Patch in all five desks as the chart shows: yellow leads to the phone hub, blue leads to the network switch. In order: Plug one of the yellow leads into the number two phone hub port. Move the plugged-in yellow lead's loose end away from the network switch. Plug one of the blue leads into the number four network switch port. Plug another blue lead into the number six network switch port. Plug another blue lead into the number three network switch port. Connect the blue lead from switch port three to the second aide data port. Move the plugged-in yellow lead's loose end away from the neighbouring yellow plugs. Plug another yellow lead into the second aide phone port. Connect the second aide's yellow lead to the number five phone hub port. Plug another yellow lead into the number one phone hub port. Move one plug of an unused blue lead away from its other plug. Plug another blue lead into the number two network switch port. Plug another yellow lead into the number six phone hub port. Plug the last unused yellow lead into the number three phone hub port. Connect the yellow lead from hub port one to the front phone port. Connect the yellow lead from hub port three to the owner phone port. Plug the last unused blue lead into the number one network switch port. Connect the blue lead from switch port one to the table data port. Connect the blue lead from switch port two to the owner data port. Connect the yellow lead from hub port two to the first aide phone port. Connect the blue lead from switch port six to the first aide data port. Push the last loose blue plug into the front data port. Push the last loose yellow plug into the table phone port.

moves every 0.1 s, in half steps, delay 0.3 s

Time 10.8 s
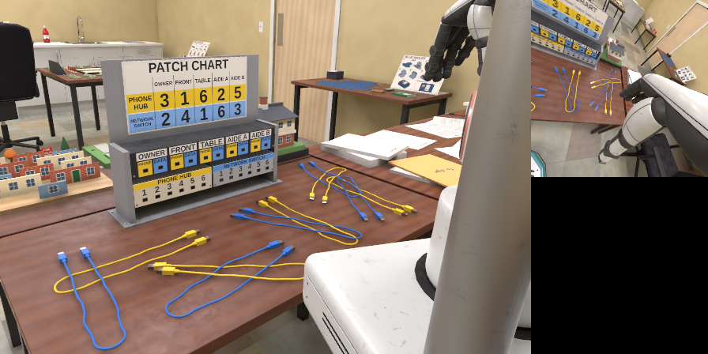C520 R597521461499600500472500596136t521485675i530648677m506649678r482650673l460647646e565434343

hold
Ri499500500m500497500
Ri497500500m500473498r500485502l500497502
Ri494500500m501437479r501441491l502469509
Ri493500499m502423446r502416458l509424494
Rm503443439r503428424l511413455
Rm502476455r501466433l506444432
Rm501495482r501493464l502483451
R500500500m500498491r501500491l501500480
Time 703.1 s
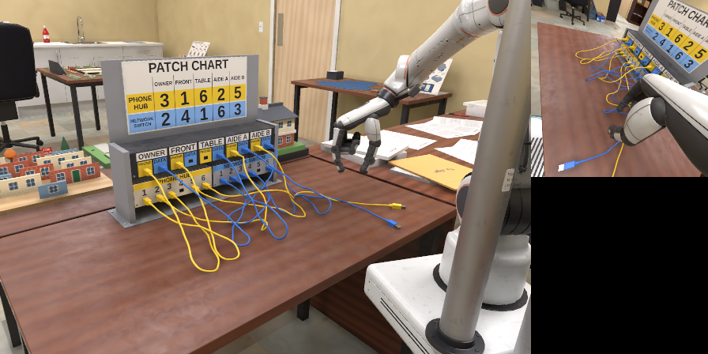C520 R564589512499598480400499500022t521536676i522597678m509562605r486557594l470555585e609486438

R561558464499460496500
R560564459499468496500
R555560462
R545548470
R532534477499498498500
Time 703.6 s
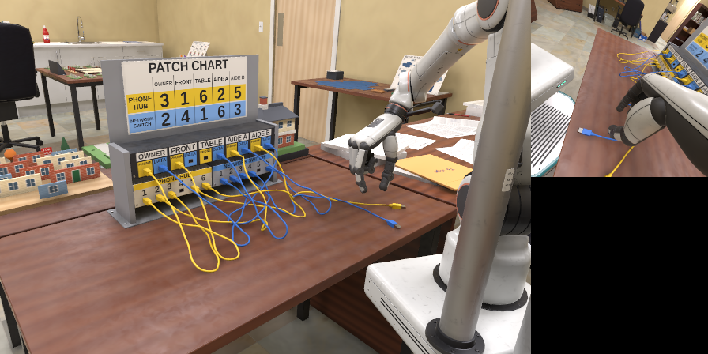C520 R579602505507598483408500461022t521536676i522597678m509562605r486557594l470555585e610488446

R520520486
R510508494
hold
hold
hold
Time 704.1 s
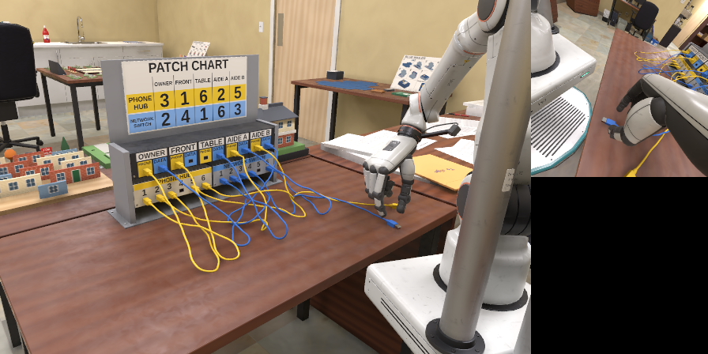C520 R588612499508598483410500456022t521536676i522597678m509562605r486557594l470555585e611488448

hold
hold
R500500500
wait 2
Rt500501500
R498502500t500504500i500496500
R496508499500500498500
R495510497500498498500t500499500i500499500
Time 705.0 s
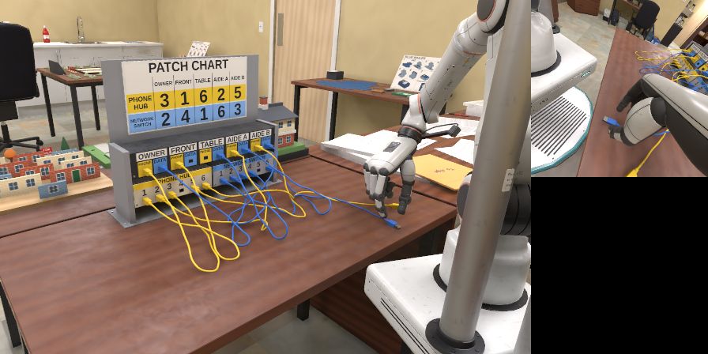C520 R588612499509598483410500456022t521536676i522597678m509562605r486557594l470555585e611488448

R495508497t500501500i500499500r500500499l500500499
R496508499500498498500i500498500r499500500l501500500
R498510500t500501500i500499500r500500499l500500499
R499510498t500501500i500499500m500500499r500500499
R500508498t500501500m499500501r500500501l500500501
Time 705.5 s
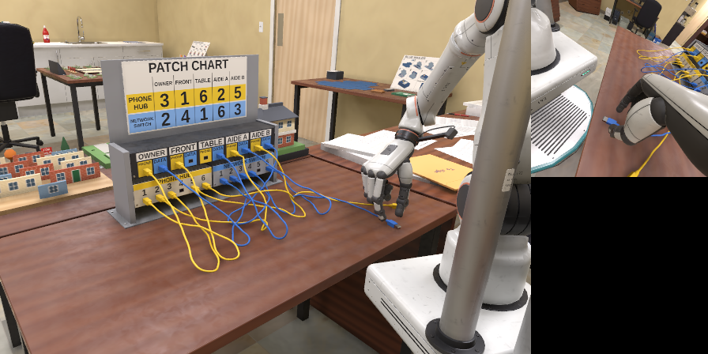C520 R587615498511598483411502455018t521539676i522594678m509562605r486557593l470555584e610488449

R502508500502500500500m499500500r499500500l501500500
R502508500i500499500m500500499r500500499l501500499
R500508498m500500498
R500508498
R500508498i499500500m500500502r500500502l500500501
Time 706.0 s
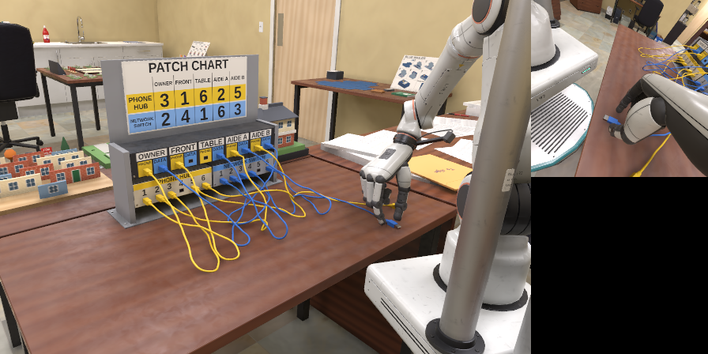C520 R587618499511598483411502455016t522540677i522593678m509562605r486557593l470555584e610489451

R500508500
R502498500
R502498500
hold
hold
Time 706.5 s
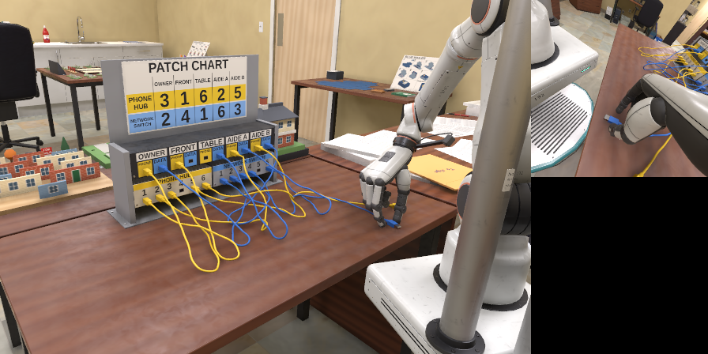C520 R587619498511598483411502455016t522540677i522592678m509562605r486557594l470555584e610489451

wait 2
R502504500500500502500t500503500i500497500
R502506500t500505500i500495500
R502506500500500502500
Rt499504500i500494500
Rt500504500i501494500
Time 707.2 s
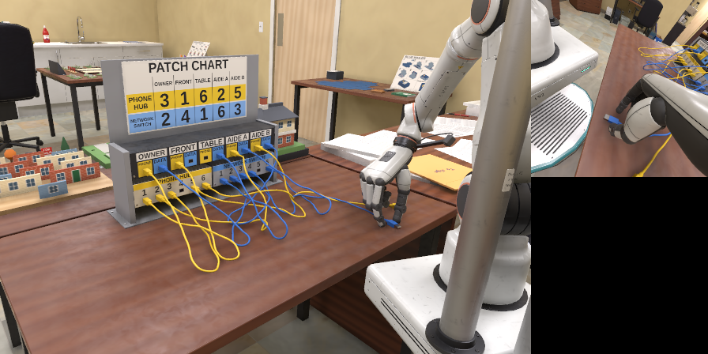C520 R587619498510598483411501455013t522542677i522592678m509562605r486557594l470555584e610489452

Ri501493500
R504510499500502498500t500504500i501492499
R504512499500506498500t500504500i501491499
R506514500t500504500i501490499
R506516501t500504500
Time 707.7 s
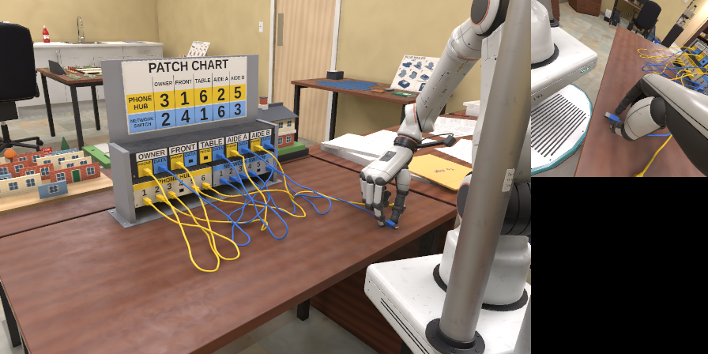C520 R586619498508598482410499456005t522548677i522588679m509562606r486557594l470555584e610489452

R508518502t500504500i501489499
R508518502t499500500
Rt500504498i501489496m500500499r500500499
Rt500510496i502484494m500500495r500500496l501501497
R508516502t501517494i503477491l501501496
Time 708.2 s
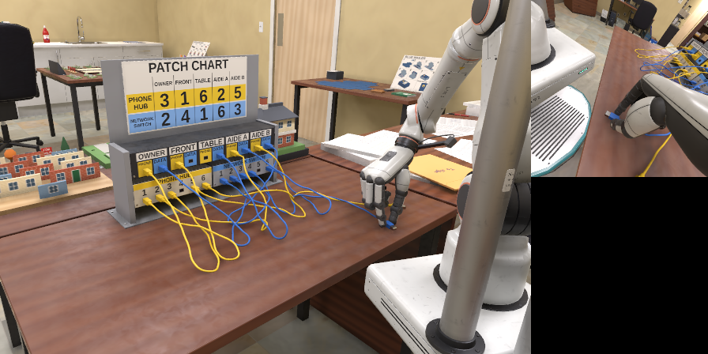C520 R586619498507598481409498458001t522551677i522584681m509562606r486557594l470555584e611489453

R508506502t503527490i506466486m500500495r500500496
R508494502t504536485i508457480m500500495r500500496l501501496
R504480499t504537484r500500496
R502468499t504535485i507462482m500500496r500501496l500501497
R500476500t504528489i505469487m500500496r500501496l500501497
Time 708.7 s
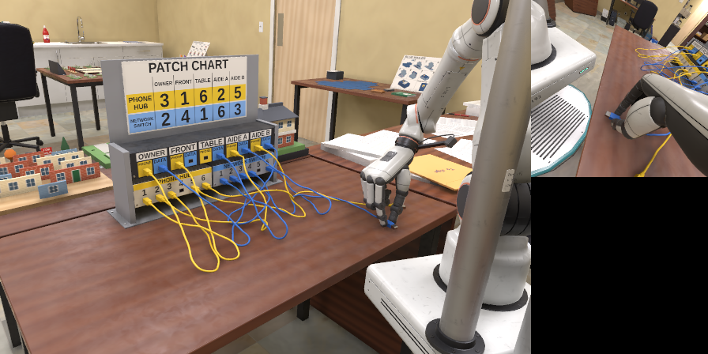C520 R587619499508598482410499457000t521553676i522582679m509562599r486557589l470557580e611489452

Rt504521493i504476491m500500496r500501496l500501497
Rt504518494i502479492m500500496r499501496l500501497
Rt504517494m500500496r499501496l500501497
Rt504518494m500501496l500501497
Ri503480493r500502498l500501498
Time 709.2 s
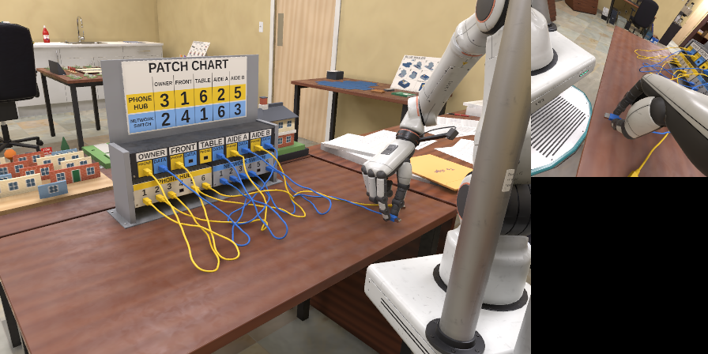C520 R587614499509598482410501457000t521552676i524582679m509562592r486558582l469559574e611488449

hold
R500494500
R496478501
R486460505500506500500
R468448513500518500500
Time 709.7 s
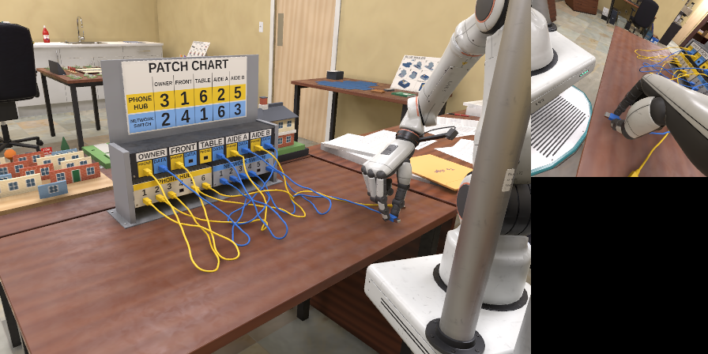C520 R587614499509598482410500457000t521552676i524581679m509563589r486560580l469560572e611488448

R454442519500528500500
R445438523500538500500t504522492i503477491m500501500r499501499
R443438523500546500500t505527490i504473489
R444444519501548502500t505530488i504469487
R446452518501548502500t506534486i505465484r500501500
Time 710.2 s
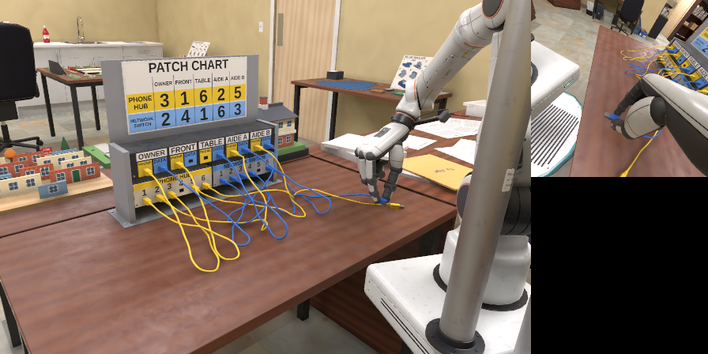C520 R577600503506598481403501476000t521552676i524581679m509563589r486560579l469560572e610486439

R445458513501548502500t506537484i503461481
R446462511503548503500t507538483i502459480
R447464507503548503500t508538483i506460481
R447468505501546502500t509538483
R447472505503548503500
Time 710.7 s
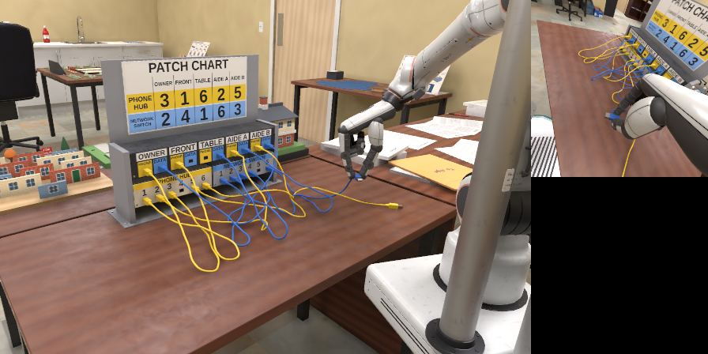C520 R561587507497598480402501521000t520553676i523581679m509564589r486561579l469560572e611485425

R448476502504548501500
R449478500504546501500
R451480500504544501500
R453482499503542503500
R457484498503538503500
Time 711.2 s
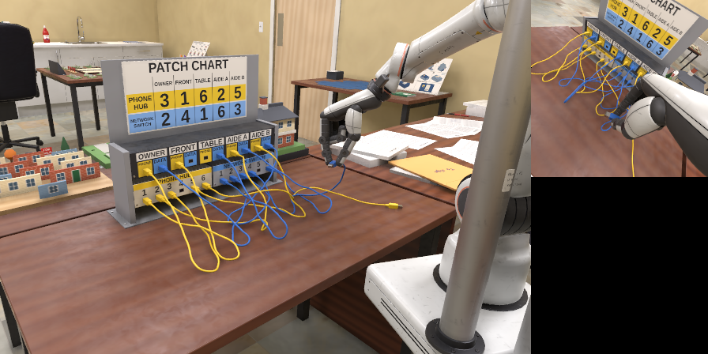C520 R544580508489598484423502564000t522553676i523581679m509564589r486561579l469560572e616486411

R461488499502534500500
R464488497502530500500
R464488497502530500500
R464490495501530502500
R462492495501528502500
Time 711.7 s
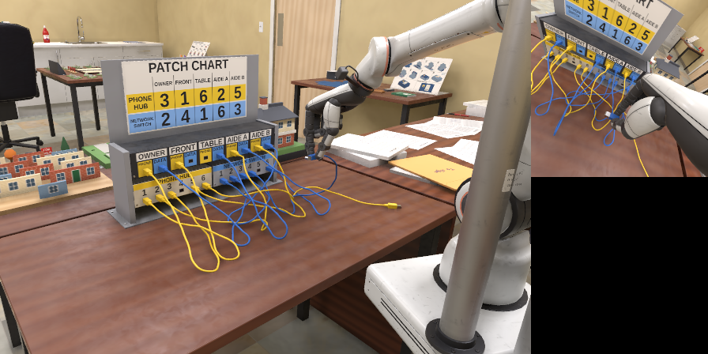C520 R533576508484598489449501586000t522553676i523581679m509564589r486561579l469560572e622487408

R463492493500530500500
R461492492500532500500
R457492491500534500500
R453492490500538500500
R447494489500542500500
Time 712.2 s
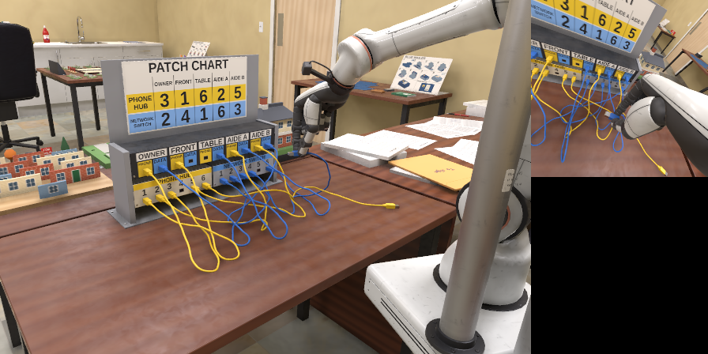C520 R523574507482598494473500596000t522553676i523581679m509564589r486561579l469560572e623486414

R443494488500544500500
R440496485500546500500
R438500483500546500500
R437502480500546500500
R435504478498546500500
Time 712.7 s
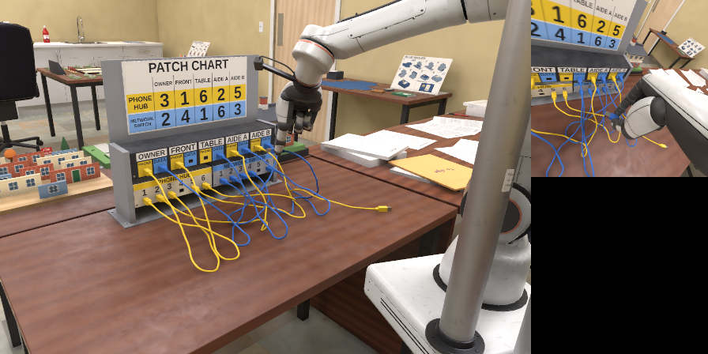C520 R509572505481598503514500599000t522553676i523581679m509564589r486561579l469560572e611485425

R430504476498546500500
R425506477498546500500
R421508476498546500500
R419512478498542500500
R427520488500534500500
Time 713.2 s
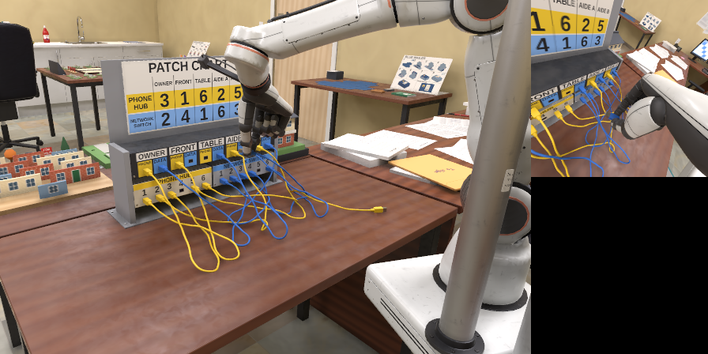C520 R489572499484598512555499583000t522553676i523581679m509564589r486561579l469560572e582490433

R440532502498526501500
R460532513498514501500
R477526519
R492514515
Ri507461482
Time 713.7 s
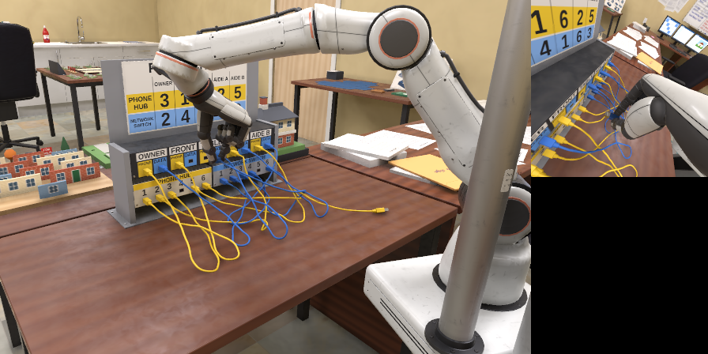C520 R470579498489598516577499563000t522553676i523581679m509564589r486561579l469560572e556505438

R502498499500500502500t507534485i506465484
Rt507527489i505472488m500500499r500501499l500500499
Rt506520493i503478492m500501498r500501498
R502498500t505518494i501480493m500500499
Rr499500500l501500500
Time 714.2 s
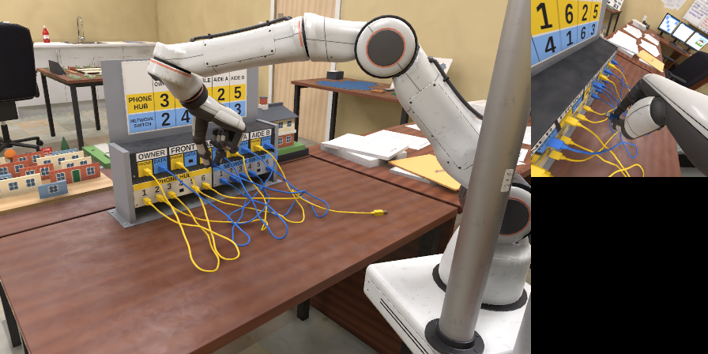C520 R470580499488598516577500563000t522553676i525582679m509564589r486561579l469560572e554507439

Rl501500501
hold
Rt503518494i503481493m500500501
R494504509t503515495i503483494
R481512520502502500500t502514496i502484495
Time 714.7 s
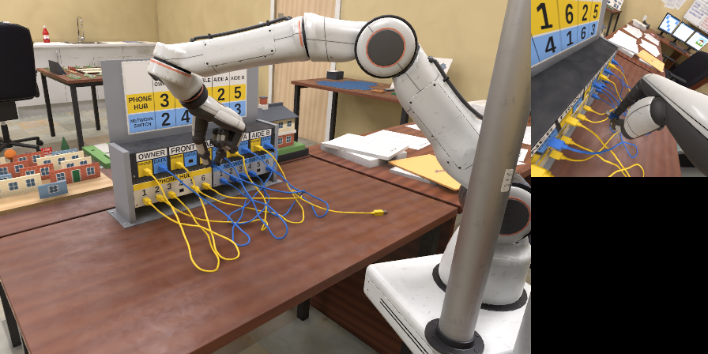C520 R469580499488598516577500564000t524553676i522582679m509564588r485562579l468560572e554507439

R472518530506506501500t502513496i502485495
R464520536508506502500
R466516537506504501500t503516495i503483494
R474510531504502501500t502518494i503481494
R482502524t503520493i504479493
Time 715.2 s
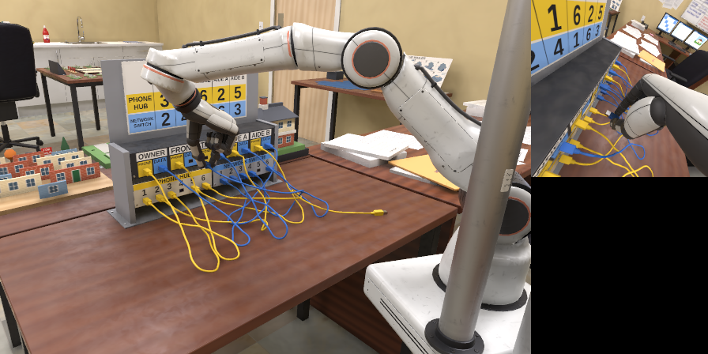C520 R463584505488597519579498561000t523552676i522582679m509564589r485562579l468560572e547515442

R488498516
R496496507t502513496i502486495
Rt502511497i501487496
hold
hold
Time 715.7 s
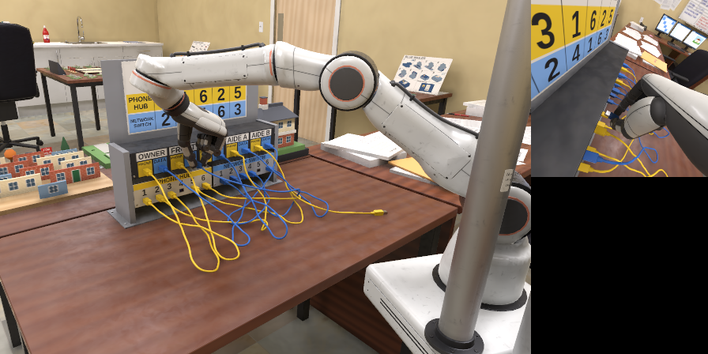C520 R458586511488597521580497560000t523553676i523582679m509564589r485562579l468560572e541523445

Ri502487496
hold
hold
R502496499
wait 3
R500498500500492500500t501511496
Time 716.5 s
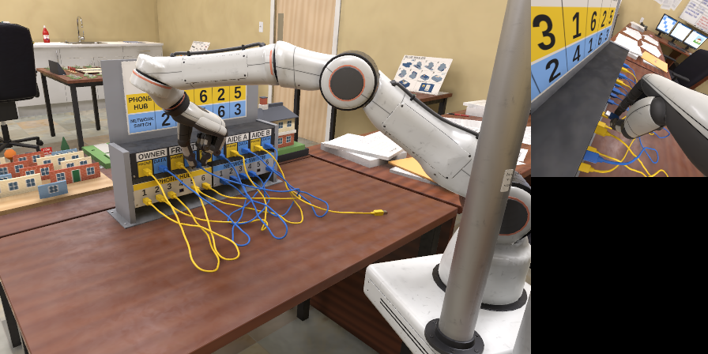C520 R458585511488597521580497560000t523552676i522583679m509564589r485562579l468560572e541522445

R500498502500484500500
R499496504500488500500t501512496i502486496
R497496505t501515496i502484495
R497498505t501513496i502486495
R499498506t502511497i502488496
R499496504
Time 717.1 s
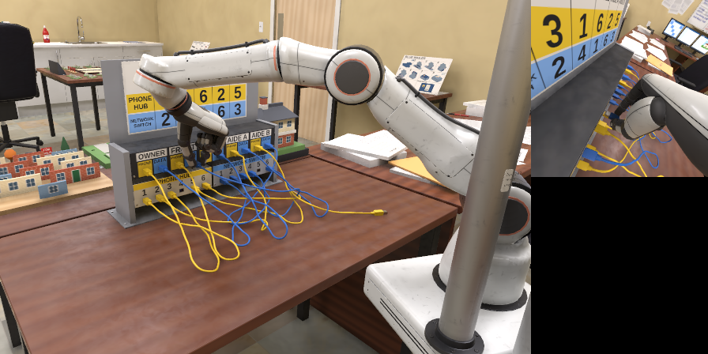C520 R457585512487597520575497566000t522552676i522582679m509564589r485562579l468560572e543520445

Rt502511497
hold
hold
hold
hold
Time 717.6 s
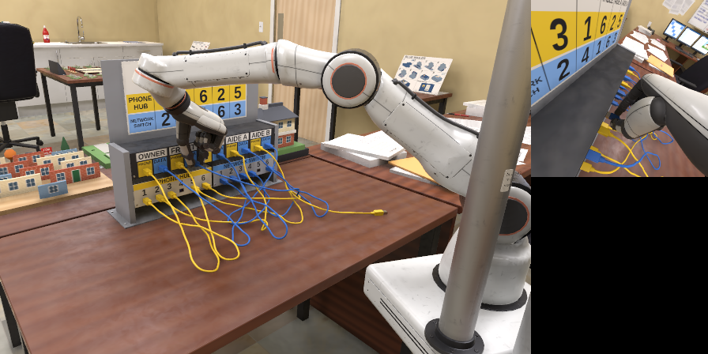C520 R456585513487597520575497566000t522552676i523582679m509564589r485562579l468560572e542521445

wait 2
R500498502501502502500t502513496i502486496
R497498505501506502500t501515495i502485495
R496498507500508500500t502516495i503483495
R497498505500506500500t503519493i503479493
R500498502505502503500t504522492i504476491
R502498499509500506500t504524491i504474490
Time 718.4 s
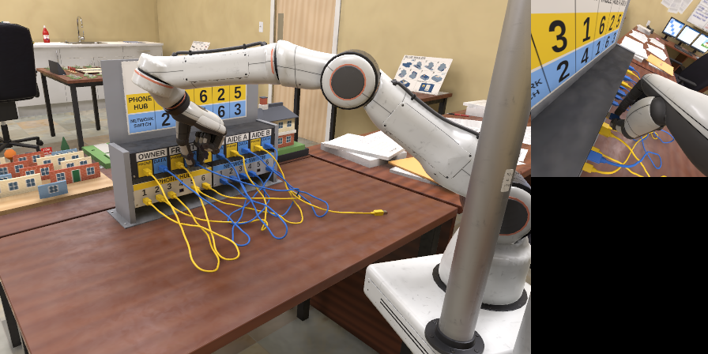C520 R456585514487597521577497563000t521553676i522583679m509564589r485562579l468560572e540524446

R502498499505500505500t505527490i506471489
Rt505529488i506468487
hold
Ri500467486
Rt506526490i505471488
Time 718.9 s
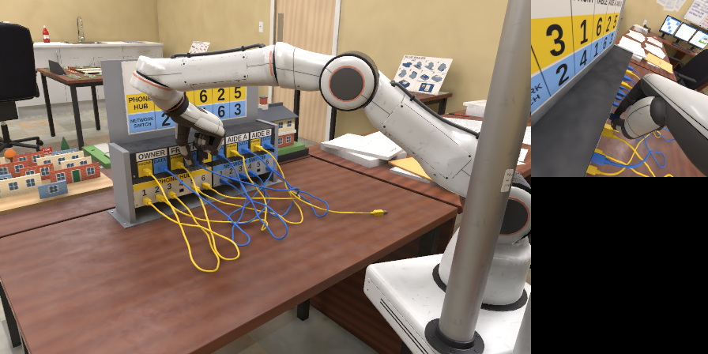C520 R456585514485596524578497562000t521554676i528583680m509564589r485562579l468560572e541522445

Rt505519493i503478492m500500499r500500499
Rt505518494
Rt505519493i501476491
Rt505513496i502484495
Rt503509497i502490497
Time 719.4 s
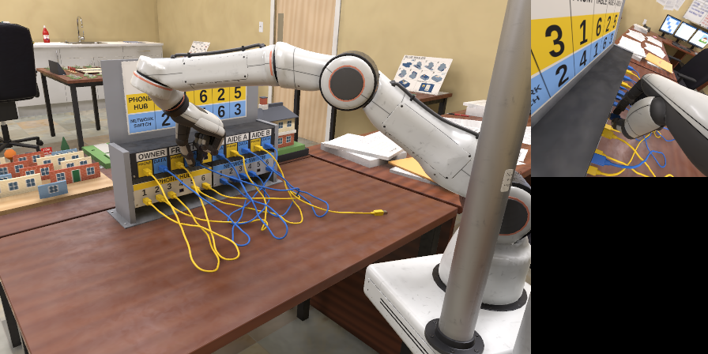C520 R455585514484596524578497562000t521553676i523583679m509564588r485562579l468560572e541522445

R504498499t500502499i500498499
R504500501t499500500i500501500l500500501
Rt499499500i499502500l500500501
R505500497t500499500i500502500l501500500
R510500494500500502500t500498500i500502500l501500500
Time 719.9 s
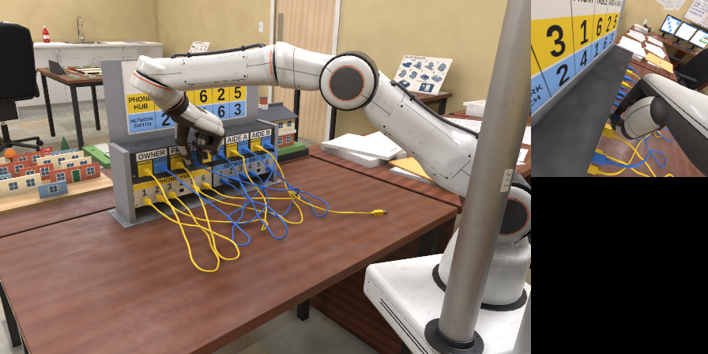C520 R455585514484596524578497562001t521552676i522583679m509564588r485562579l468560572e542522445

R513502491501500504500t500493500i499507499m500499503r500499502l501499502
R515502489501498504500i499505499m500500506r500497508l501497507
R515502489499498504500t500496500i499503499m500498512r500498506l501498505
R515502489t501499500m499499507r500497510l501498507
R515502491500500502500i500498500l500500504
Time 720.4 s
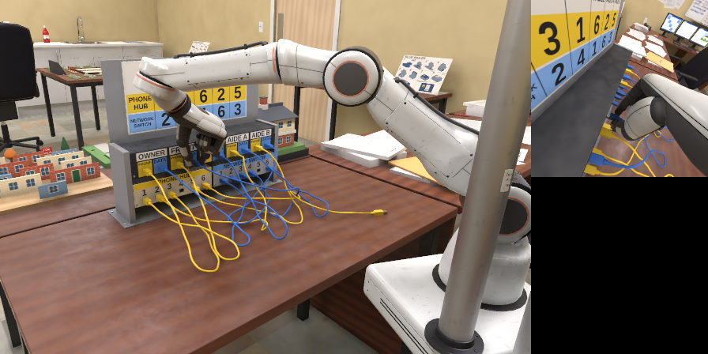C520 R457586514482595525578498562008t521547676i522588679m509564589r485561580l468559573e545518444

Rm499500503r500499507l501500502
Rm500500503l501500502
Rm500500503l501500502
Rm500500503r500500501
Rt500502501i501494500m499500505l501499503
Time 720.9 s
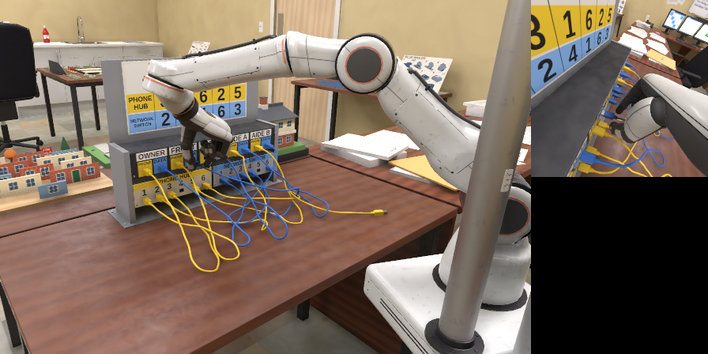C520 R459587512480595524578500563010t521544676i522589679m509562600r486557592l469557581e548514443

Rt500504501i501493500
Rt500504500i502493499
Rt500506500i501493500
Rt500506500i500494500m501500500
Rt500505500
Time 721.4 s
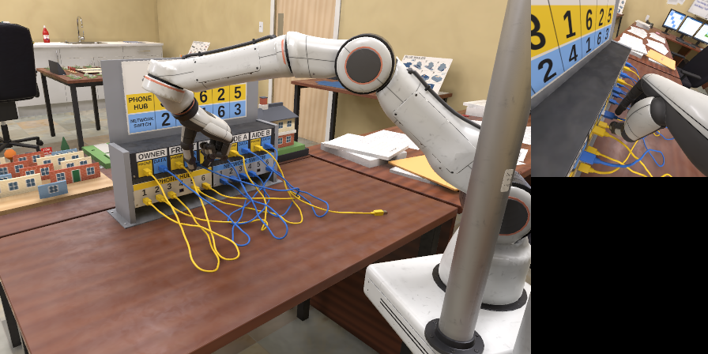C520 R459587512481595524578500563004t522547677i523583678m508562605r486557594l470556585e547514443

Rt500506499i500500499
Rt501509497i502489496m500500499r500500499l500500499
Rt502522492i504476491m500500496r500500496l500500496
Rt504533486i507464484m500499495l501500496
R500498498t504535485i507464483m500500495r500500496l501501496
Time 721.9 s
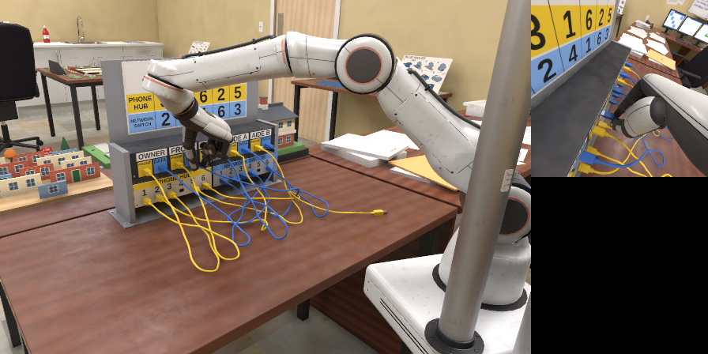C520 R459587512481595524578500563000t521553677i523579679m509562605r486557594l470556585e547514443

R499498498t503529489i505471487m500500495r500500496l501501496
R497496497t502521492i504477491m500500496r500501496
R494494500t502523491i504475490m500500496r500501496l501501497
R493494504t503528489i505470487m500500496r500501496l500501497
R492496506t504532486i507466484m500500496r500501496l500501497
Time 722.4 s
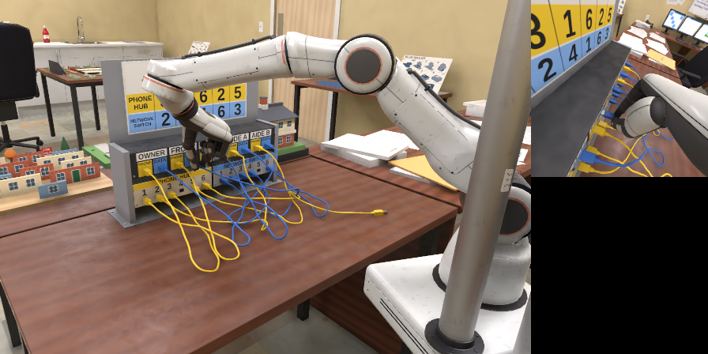C520 R459587511481595524578500563000t522555676i524577678m509562598r486557588l470557579e547515443

R492496508t505536484i508462481m500500496r500501496l500501497
R489496510t505539482i508458479m500501496l500501497
R487496511501498502500t506539482i509457478r499502498
R487496511m500502498r499502498
R487496509t506540482
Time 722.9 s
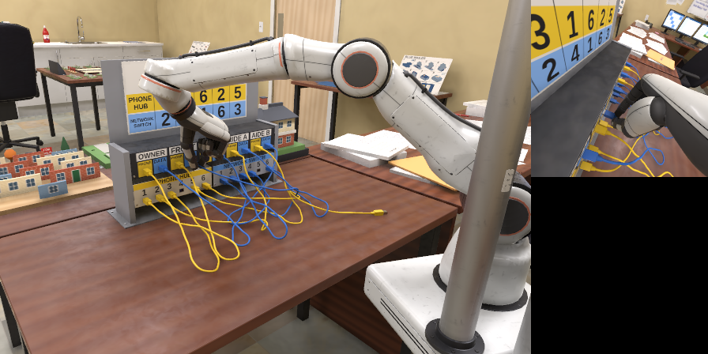C520 R458587512481595523578500562000t521555676i523577679m509562592r486558582l469558574e545517444

R485496511
R484496513
R484496515
Rt506538482i509454477r500501499
hold
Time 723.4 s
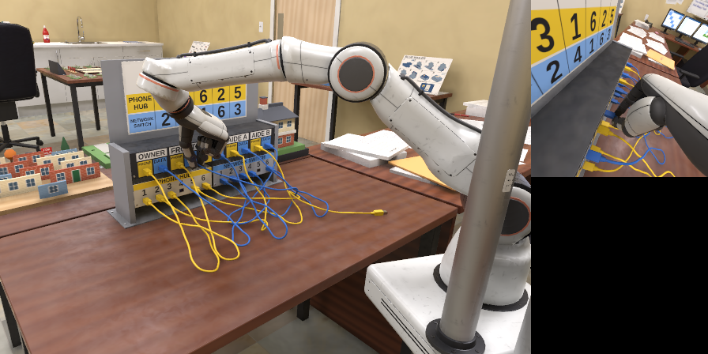C520 R457587512481595523578500562000t520557676i523579679m509564589r486560580l469559572e544519444

hold
R499498506t506536483i509455478r500501500
R506500500t504519492i505472488m500498504r500499502l501499502
R506500500t502494499i501501497m500495508r500498505l502496506
R504494501t501480501i499518499m500498513r500498509l500498508
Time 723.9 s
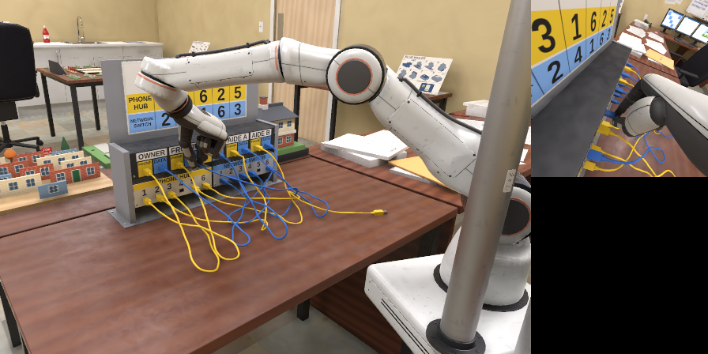C520 R457586512481595524578500562000t520558676i523580680m509564589r486561579l469559572e544518444

R496480501t500478501i498520499r500498507l500498506
R494462499t499481501i498520500m500501506l500499504
R511456480500506500500t501491501i499506500m499500503r500500503l501500502
R535452459500514500500t503493501i500500501m499500503r500500503l501500502
R571460454498526500500t501500500i500497500r500500503l501500503
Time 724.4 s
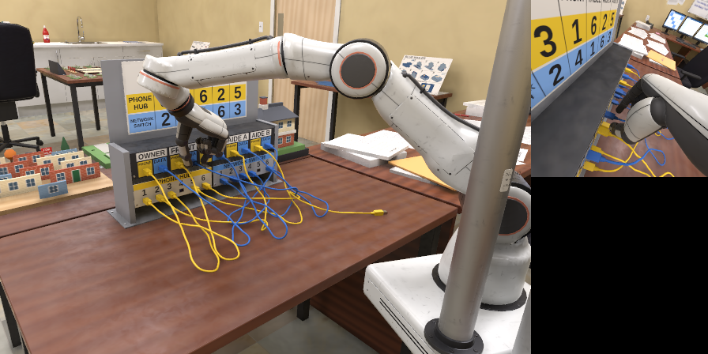C520 R456583512480595524578500563019t519539676i521597678m509562603r486558589l469555580e545517444

R598470462499538498500t500502500m500501501r500500503
R605482477499546498500r500499502l500500502
R602492486497548497500i500499500r500499502
R598498495495548497500t500501500
R593500500495548497500
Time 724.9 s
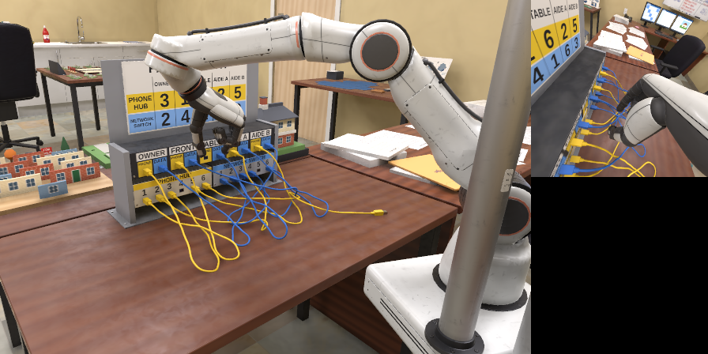C520 R476574503487595528592501540023t521535677i522598678m509562605r486558593l470555584e555507440

R587502505497548495500
R585506507497548495500
R584508511497548497500
R582510512494548499500
R580514512494548499500
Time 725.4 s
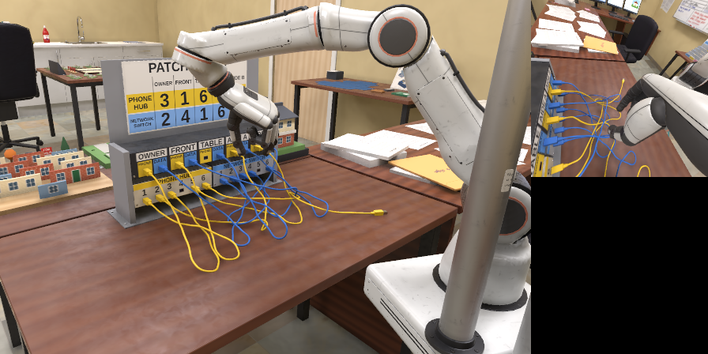C520 R500574503500596528600501497023t521536677i522597678m509562605r486557594l469555585e562502444

R579514513496550499500
R579514515496548499500
R578514517496546499500
R581516516498548500500
R581516516498548501500
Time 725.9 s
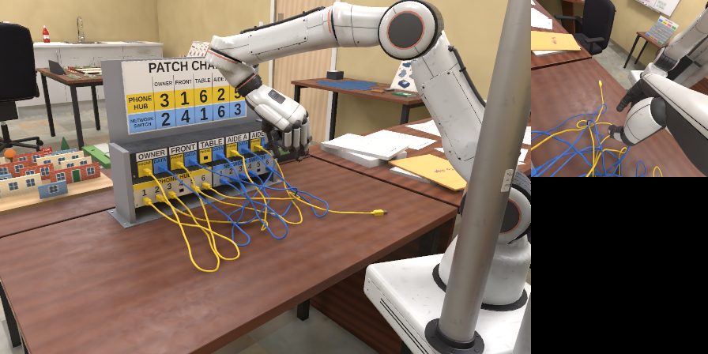C520 R523578507512597522587501450023t521536677i522597678m509562605r486557594l469555585e569499450

R582516516498546501500
R584518517498546501500
R587524515498546501500
R590534512498546501500
R593546509498546501500
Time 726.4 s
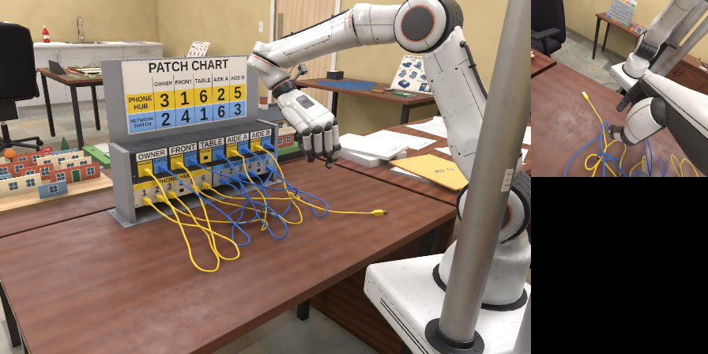C520 R543583511518597514560501420023t521536677i522597678m509562605r486557594l469555585e579497455

R595558507499544504500
R592570504499534504500
R583576498500524502500
R567570494500514500500
R553554495
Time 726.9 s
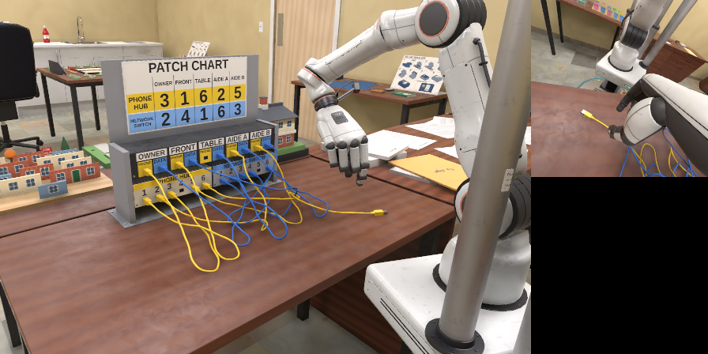C520 R570600513520598504521500402023t521536677i522597678m509562605r486557594l469555585e590495460

R536536497
R523522498
R513508499
R504500499
hold
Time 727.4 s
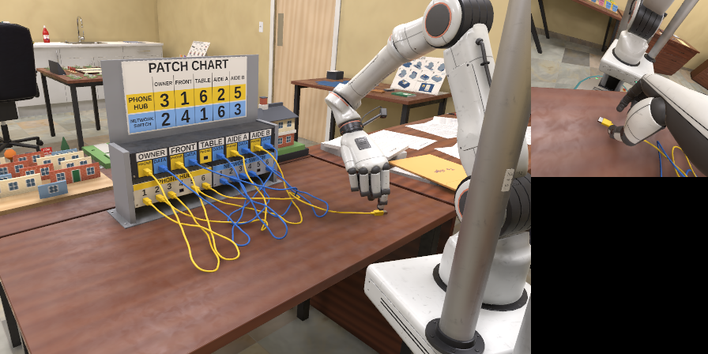C520 R581612512520598503517500401023t521536677i522597678m509562605r486557594l469555585e594495463

hold
R502500500t500503500i500498500
R504504501t500504500i500496500
R506506500502498500500t500504500
R506508500t500501500i500499500m500500499r500500499l501500499
